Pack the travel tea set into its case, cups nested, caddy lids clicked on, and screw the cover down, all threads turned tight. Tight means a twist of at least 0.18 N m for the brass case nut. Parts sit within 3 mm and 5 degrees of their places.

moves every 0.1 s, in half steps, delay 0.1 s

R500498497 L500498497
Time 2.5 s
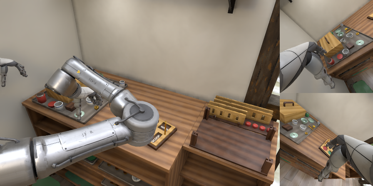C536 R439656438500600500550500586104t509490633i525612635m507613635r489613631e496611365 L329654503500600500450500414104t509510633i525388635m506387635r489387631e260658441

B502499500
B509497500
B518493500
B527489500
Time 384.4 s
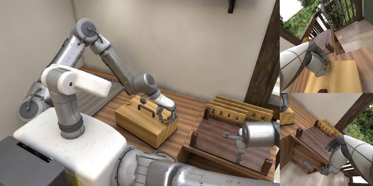C536 R594676392500600500542500591070t512508634i525594636m506594635r489594631e573593290 L529689454500600500402500519017t516466633i523436635m506430636r489438632e439583476

Lt502470488i499515494m499514494
Lt501488496i498505498m500506498
Lt500501500i499498500m500501500
Lt500502500m501500500r500499500
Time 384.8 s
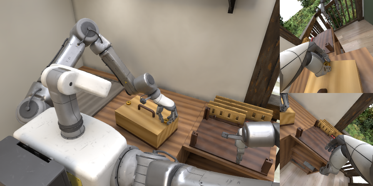C536 R593676392500600500542500591070t512508634i525594636m506594635r489594631e573593290 L529688454500600500402500519017t516466633i525436635m506429636r489438632e439583476

L497498500500502500500i499499500r500498500
Lt500501500i499499500m501500499
Lt500502500i499497500m500498499r500497500
L497496500500502500500t499506500i499493500m500495499r500492500
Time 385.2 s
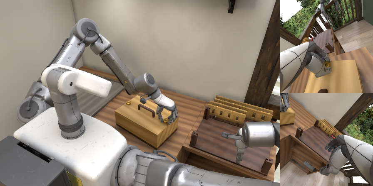C536 R594676392500600500542500591070t512508634i525594636m506594635r489594631e573593290 L529688454500600500402500520022t515469634i524433635m507428636r489436632e439583476

Lt498509500i499488500m500491499r500490500
L497486497t498510500i500487500m500491499r500489500
L497472497t498510501i501488501m500491500r500488500
L499452499t498510500i501490500m500491500r500487500
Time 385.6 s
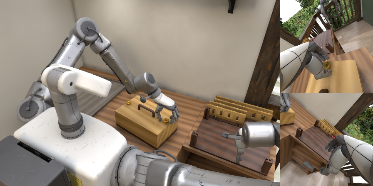C536 R593676392500600500542500591070t512508634i525594636m506594635r489594631e573593290 L529687454500600500402500520043t514479634i524420635m506418635r489425632e439582476

L497434500t498510500i501490500m500490500r500486500
L496416499t499509500i501491500m500492500r500487500
L497402497
L497400500
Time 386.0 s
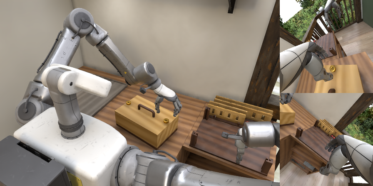C536 R593676392500600500542500591070t512508634i525594636m506594635r489594631e573593290 L529672454500600500402500520067t512490634i525408635m507407635r489408632e436570469

L497406500
L497428500
L497452500
L497478500
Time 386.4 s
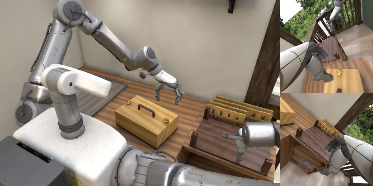C536 R593676392500600500542500591070t512508634i525594636m506594635r489594631e573593290 L529655454500600500402500520070t512492634i525406635m507406635r489405632e433557456

hold
L499498499
hold
hold
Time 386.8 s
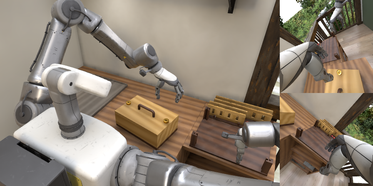C536 R594676392500600500542500591070t512508634i525594636m506594635r489594631e573593290 L529653454500600500402500520070t512492634i525406635m507406635r489405632e433555453

hold
hold
hold
hold
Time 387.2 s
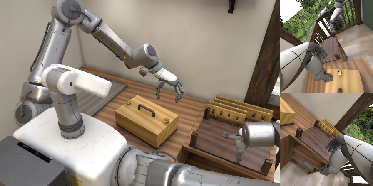C536 R593676392500600500542500591070t512508634i525594636m506594635r489594631e573593290 L529653454500600500402500520070t512492634i525406635m507406635r489405632e433555453

hold
hold
hold
hold
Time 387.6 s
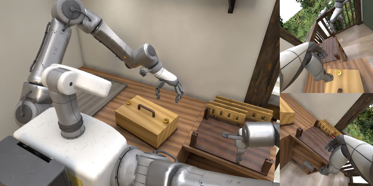C536 R593676392500600500542500591070t512508634i525594636m506594635r489594631e573593290 L529653454500600500402500520070t512492634i525406635m507406635r489405632e433555453

done
